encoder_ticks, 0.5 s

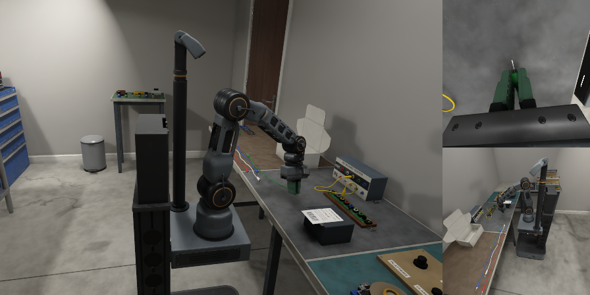R joints -13 0 126 -17 56 105, 391 33 57, 4 -24 -97, -99 -15 -1, 10. Torso joints 393. Base. Camera -145 -886 598, 22 91 -35, 98 -21 6
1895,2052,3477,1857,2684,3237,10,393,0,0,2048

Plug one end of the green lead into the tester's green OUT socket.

1922,2167,3277,1883,2662,2778,0,393,0,0,2048
